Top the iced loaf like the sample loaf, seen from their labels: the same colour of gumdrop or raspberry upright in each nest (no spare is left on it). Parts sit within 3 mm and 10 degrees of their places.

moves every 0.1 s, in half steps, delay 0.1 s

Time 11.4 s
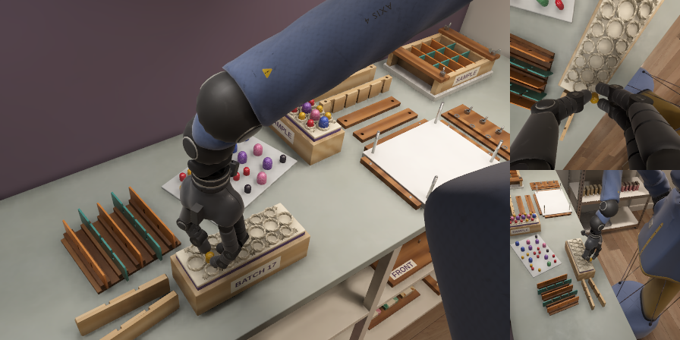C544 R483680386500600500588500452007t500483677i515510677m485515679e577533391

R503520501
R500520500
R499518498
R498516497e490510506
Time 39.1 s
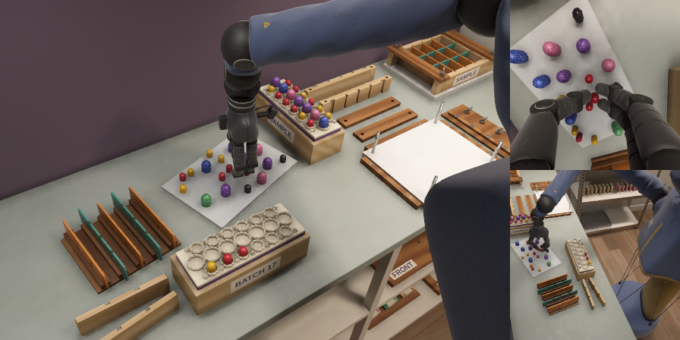C544 R494701466500600500530500404007t500482676i515509677m485515678e588571422

R512416417499466498500
R516428399499460498500
R517442386499456498500e535440464
R520462378499454498500e533448465
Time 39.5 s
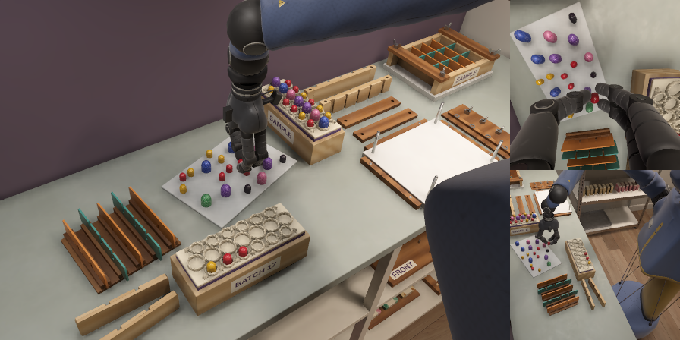C544 R497683450500600501551501414007t500482676i515509677m485515678e595556414

R518478374497456499500e530460471
R517490377497458499500e525472479
R517496386497462499500e519478485
R513502398497470499500e513486490
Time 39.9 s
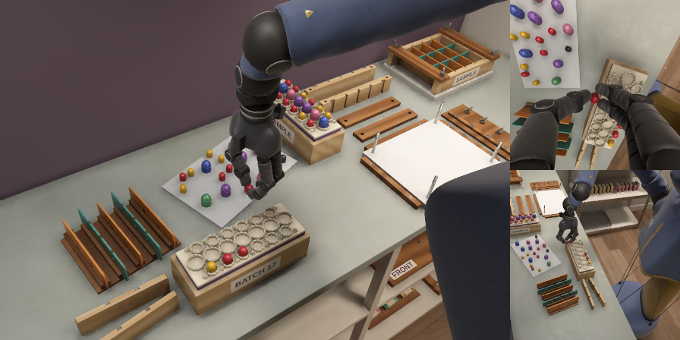C544 R501678423500600501576501435007t500482676i515509677m485515678e602546407

R512506412497478499500e509492495
R508514433497484499500e504502502
R505520453e500508507
R502520471497498499500
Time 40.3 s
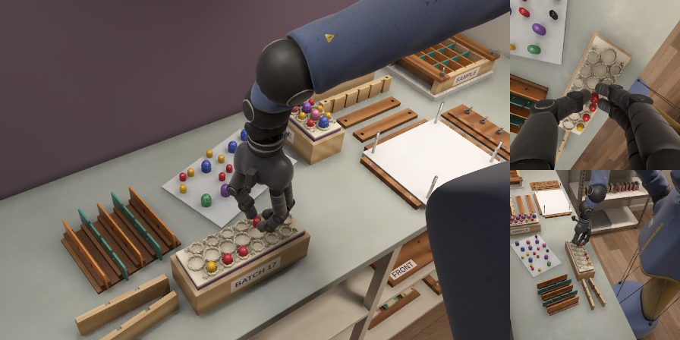C544 R505679404500600501587501451007t500482676i515509677m485515678e604543404

R501514486
R499508494
R498502497500500500500
hold
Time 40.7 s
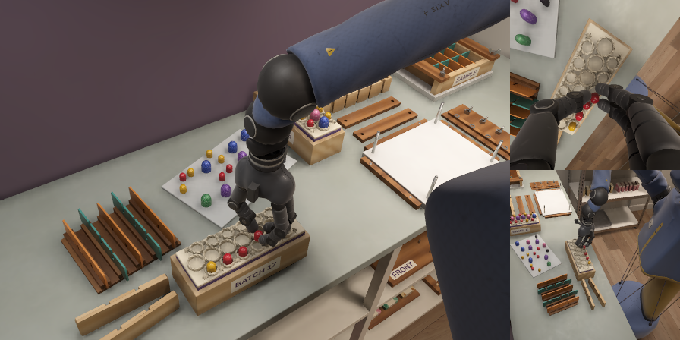C544 R505683401500600500587500451007t500482676i515509677m485515678e603544406

hold
hold
R500506500
R500514500
R499516498
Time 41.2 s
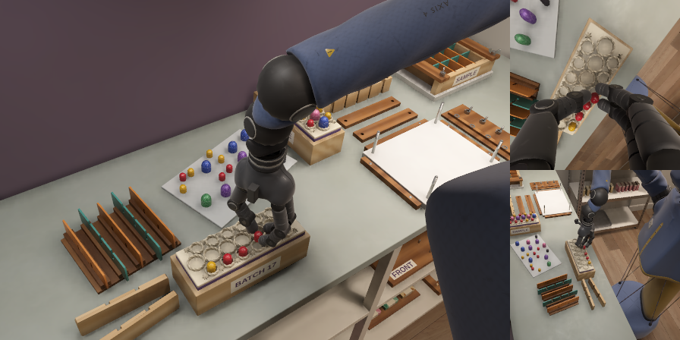C544 R505684401500600500587500451007t500482676i515509677m485515678e603545406

R499514498
R499510498
R498506497
hold
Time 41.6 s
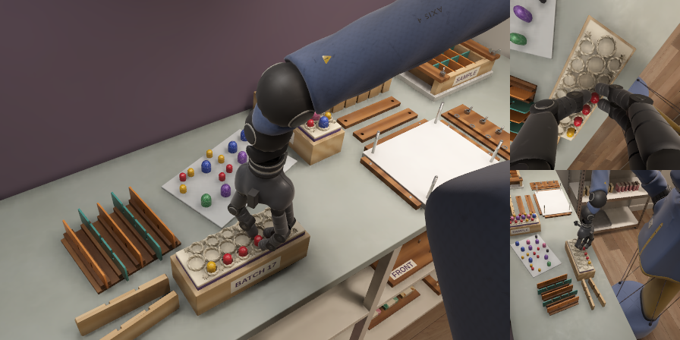C544 R505687401500600500587500451007t500482676i515509677m485515678e602547408

hold
R499498498
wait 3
Rt500501500m500499500
Rt500499500i500501500m500501500
Rt500498500i500503500m500502500
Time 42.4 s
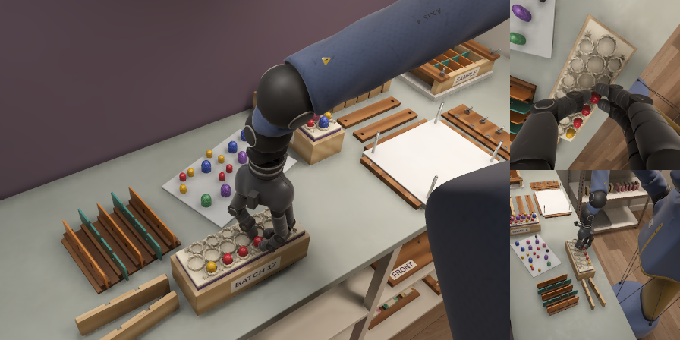C544 R505688401500600500587500451007t500482676i515509677m485515678e601547408

Rt500496500i500504500m500504500
hold
Rt500499500i500507501
hold
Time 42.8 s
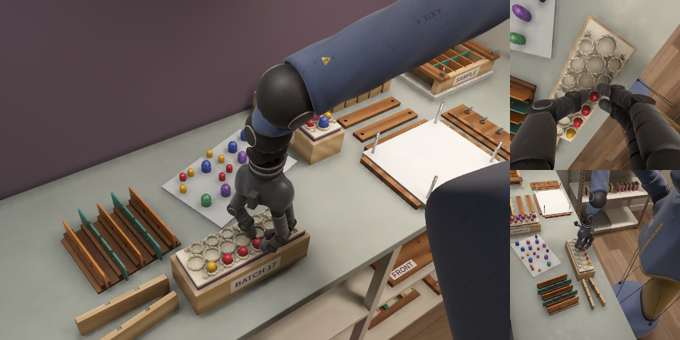C544 R505688401500600500587500451014t500479676i515513677m485519678e601547408

Ri500505501
hold
hold
R499482498i500501500
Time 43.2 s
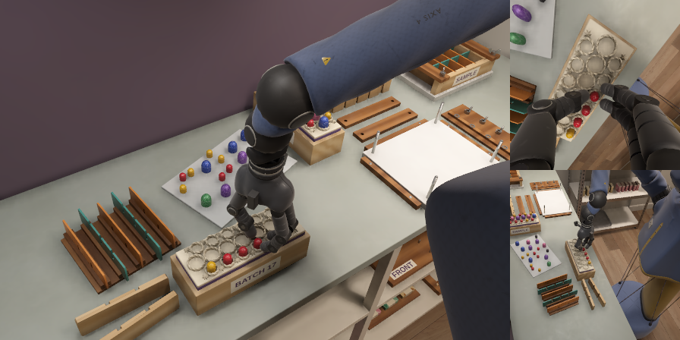C544 R505688401500600500587500451017t500479676i515518678m485520678e601547408

R495464503
R480456521
R461456541e481486488
R439470567e458496494
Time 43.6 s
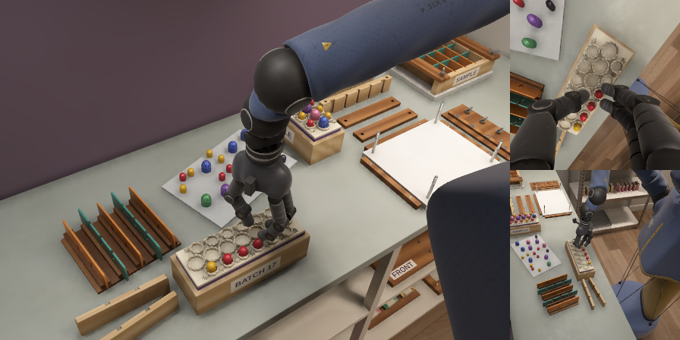C544 R503681404500600500587500451018t500479676i515519678m485520678e602545406

R425486590e437512504
R418498598e425522511
R418502598e421526511
R420510597e416534511
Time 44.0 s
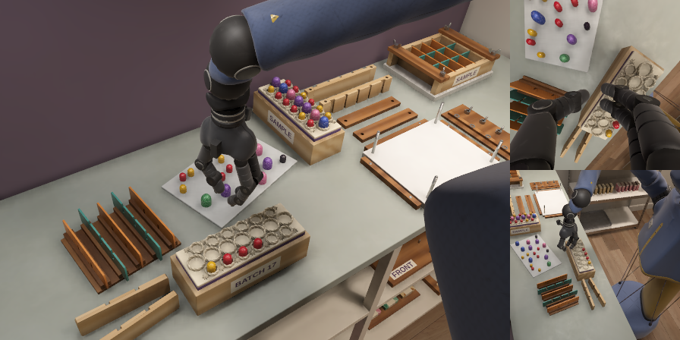C544 R486678424500600499587499451018t500479676i515519678m485520678e589546406

R420520594e414544510
R426532589e415550512
R433542580
R445548564
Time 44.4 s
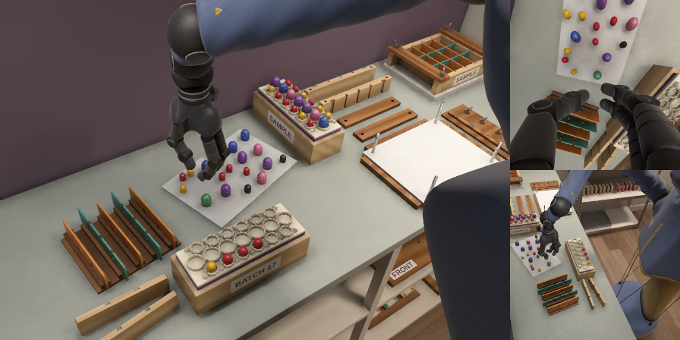C544 R472682443501600498587499451018t500479676i515519678m485520678e570554408

R459552549
R474550531
R484544516
R492534507
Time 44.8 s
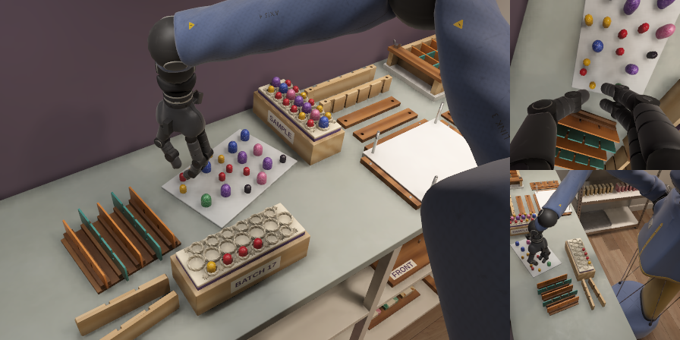C544 R462693455501600499587499451018t500479676i515519678m485520678e558565410

R498522501
hold
R499500498
R499498498
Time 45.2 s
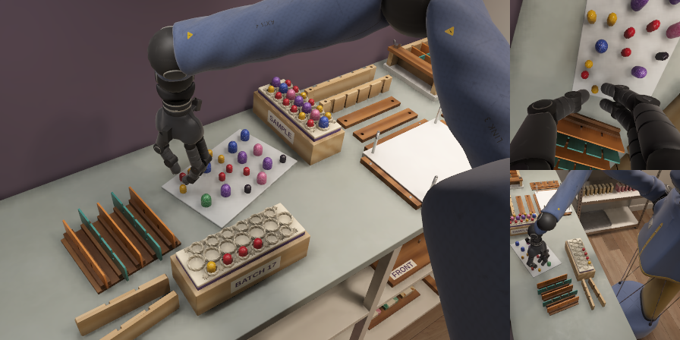C544 R461699456500600500587500451018t500479676i515519678m485520678e556569412

hold
hold
R502510499
R502522499
R502530499
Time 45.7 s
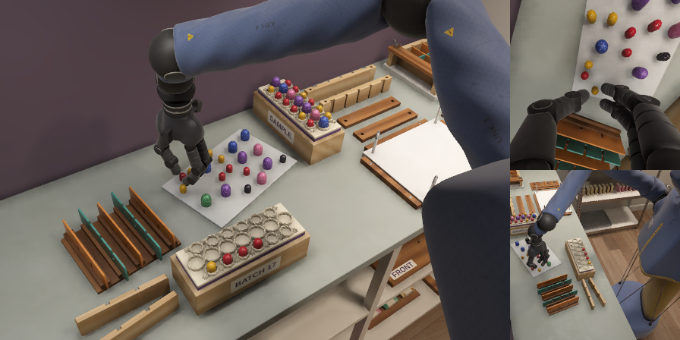C544 R461701456500600500587500451018t500479676i515519678m485520678e556570412

R499532498
R498528497
R499518498
R501512497
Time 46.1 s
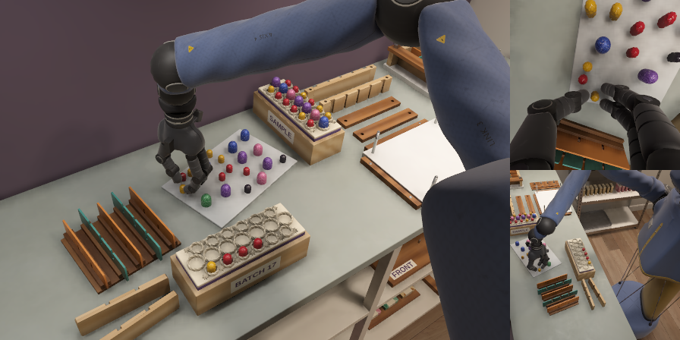C544 R461707456500600500587500451018t500479676i515519678m485520678e556574414

R500508496e501520509
Re501518509
hold
hold
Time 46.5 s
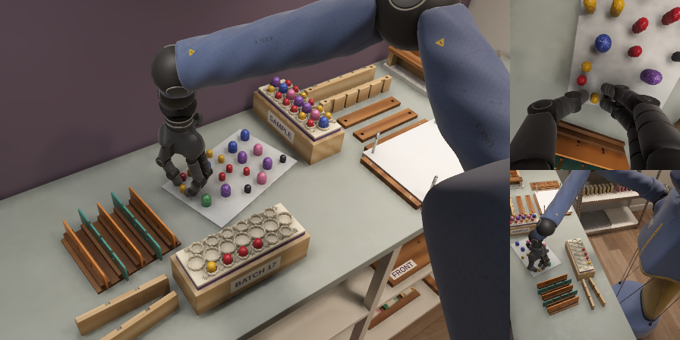C544 R461709456500600500587500451018t500479676i515519678m485520678e556576416

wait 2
Rt500505500i500495500m500495500
hold
Rt500505500i500495500m500495500
Rt500502500i500495500m500498500
Rt500499500i500495500m500499500
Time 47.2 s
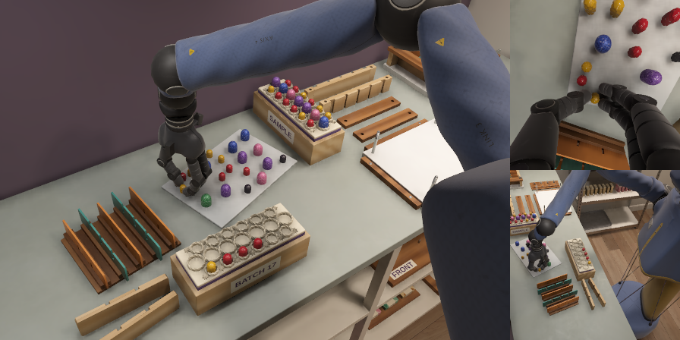C544 R461709456500600500587500451010t500483677i515515678m485516678e556576416

Ri500495500
Ri500495500
Rt500504499i500499499m500497499
hold
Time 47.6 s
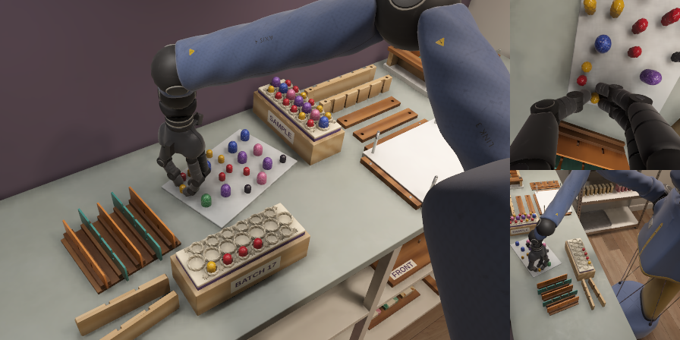C544 R461709456500600500587500451008t500482677i515509678m485516679e556576416

Ri500501499m500497499
Rm500496499
hold
hold
R499494498
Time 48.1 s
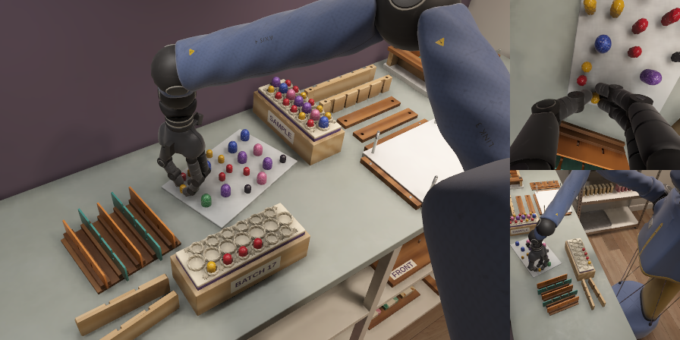C544 R461709456500600500587500451006t500484677i515509677m485516679e556576416

R499488498
R499478498
R501466497
R507446492
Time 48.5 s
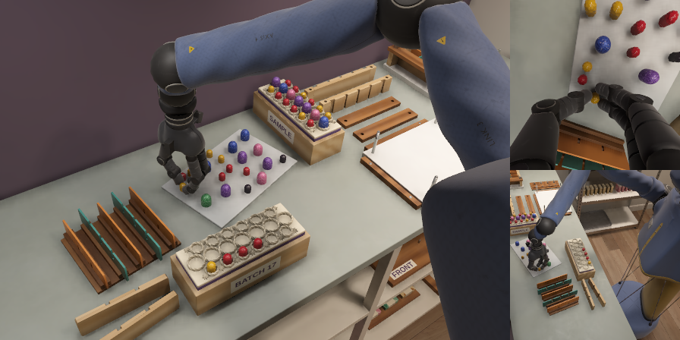C544 R461707456500600500587500451006t500484677i515509677m485516679e556575415

R513430483
R530422464
R549422449
R564428435
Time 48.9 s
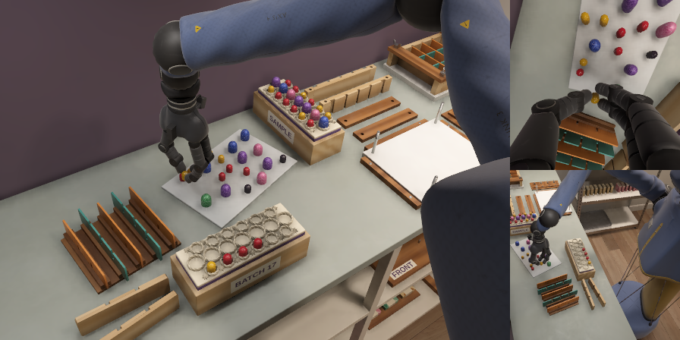C544 R465693452500600500587500452006t500484677i515509677m485516679e563565412

R573440426e582444485
R577456421e583452487
R579468417e585464491
R582482414e585474495
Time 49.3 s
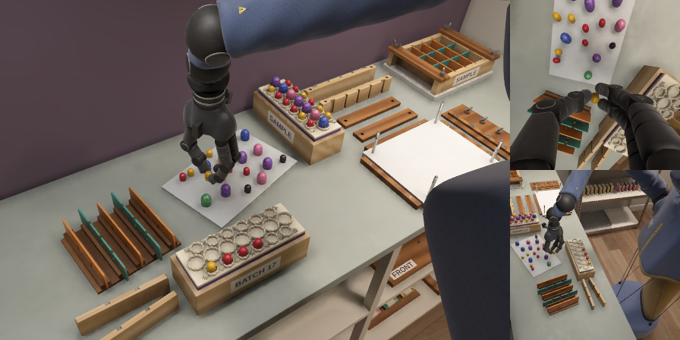C544 R481680437499600501587501452006t500484677i515509677m485516679e582552409

R582492414e581482497
R577496421e571486496
R570500425e564492495
R559506434e555498499
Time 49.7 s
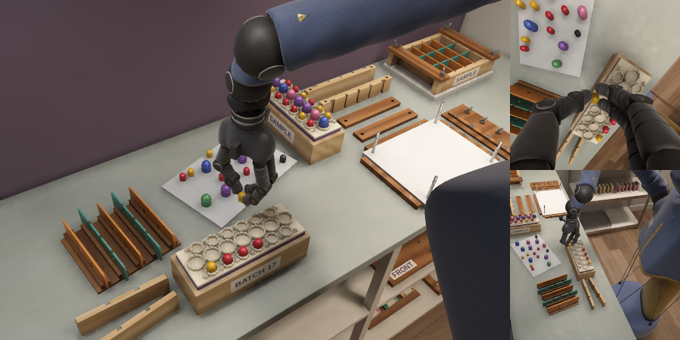C544 R499678420499600501587501451006t500484677i515509677m485516679e600546407

R550510446e542502501
R537514460e530506504
R526518469e518510508
R514518480e509512508
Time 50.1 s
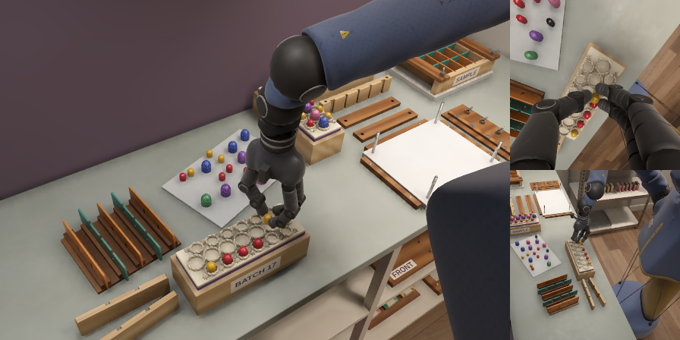C544 R510680408499600501587501451006t500484677i515509677m485516679e610545406

R504514491
hold
R499500498
hold
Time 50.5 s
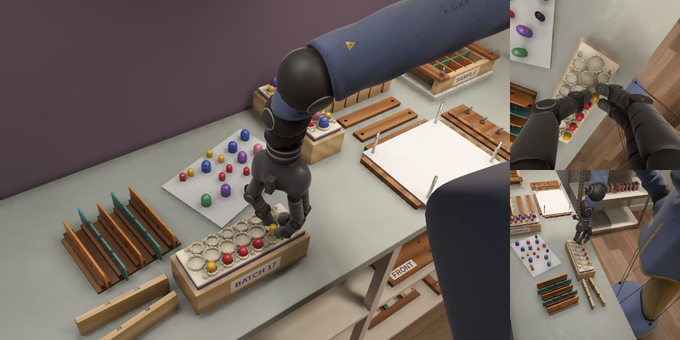C544 R512683406500600500587500451006t500484677i515509677m485516679e611547407

hold
hold
R498506497
R498514497
R499518498
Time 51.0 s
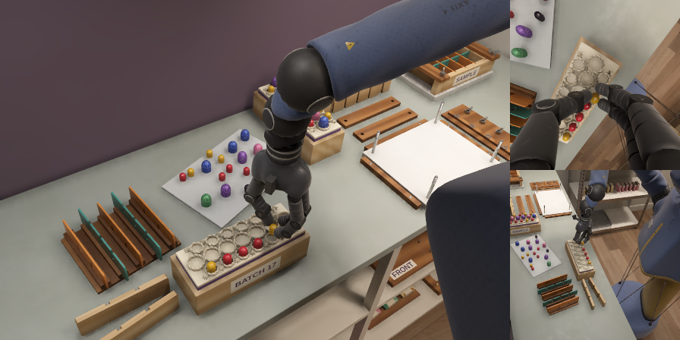C544 R513684406500600500587500451006t500484677i515509677m485516679e611547408

R499516498
R499510498
R499504498
hold
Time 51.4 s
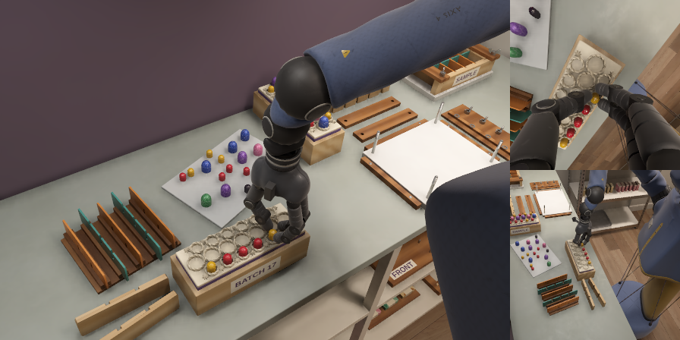C544 R513687406500600500587500451006t500484677i515509677m485516679e610549409

R498498497
hold
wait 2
Rt500501500m500498499
Rt500501500m500499500
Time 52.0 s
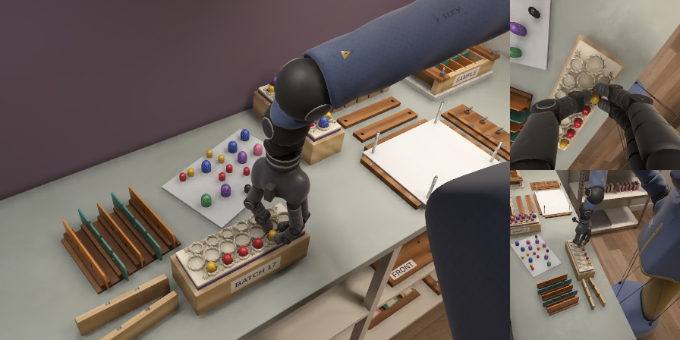C544 R513688406500600500587500451006t500484677i515509677m485516679e610550410

Rt500498500i500502500m500502500
Rt500497500i500503500m500503500
Rt500496500i500505500m500504500
Ri500507501m500504500
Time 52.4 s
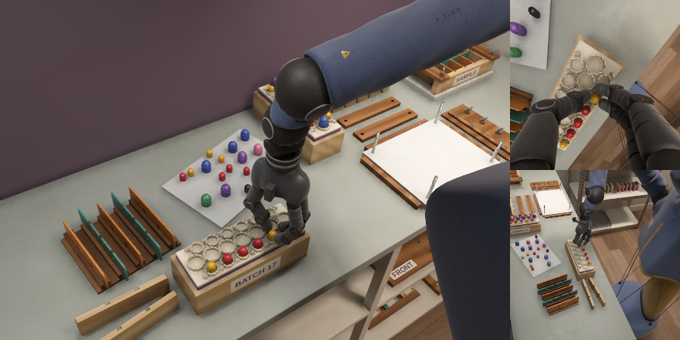C544 R513688406500600500587500451009t500482677i515511677m485517679e610550410

Ri500507501m500502500
Rm500500499
hold
hold
